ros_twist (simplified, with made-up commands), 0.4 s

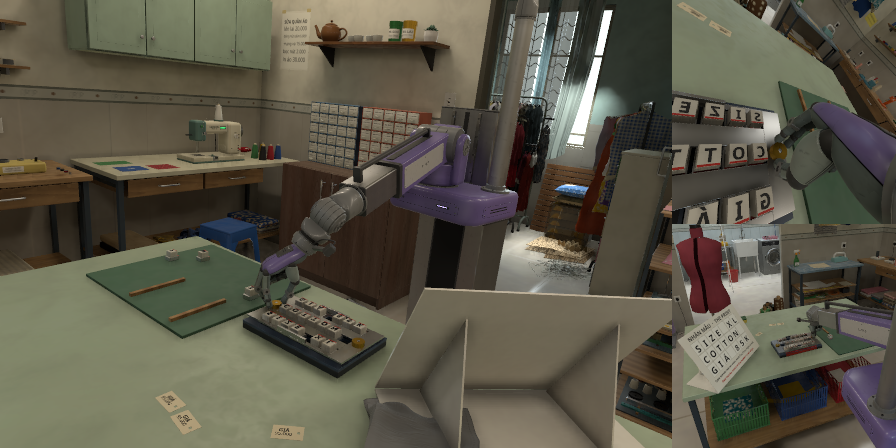R 744 80 47, 0 0 -100, 88 -48 0, 21, tips 9 30 120, 25 65 122, 7 67 122, -8 28 65, -17 30 57. Base. Camera 1354 862 518, -68 -68 -27, -72 69 8

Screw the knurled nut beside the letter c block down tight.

twist: {linear: {x: -0.002, y: -0.002, z: 0.001}, angular: {x: 0.02, y: 0.01, z: 1.54}}
gripper: {position: 0.028}
thumb: {thumb_x: 0.004, thumb_y: -0.015, thumb_z: 0.003}
index: {index_x: 0.002, index_y: 0.012, index_z: 0.000}
middle: {middle_x: 0.000, middle_y: 0.002, middle_z: 0.000}
ring: {ring_x: 0.000, ring_y: 0.000, ring_z: 0.010}
little: {little_x: -0.002, little_y: -0.001, little_z: 0.007}
cmd_vel: {linear: {x: 0.000, y: 0.000}, angular: {z: 0.000}}
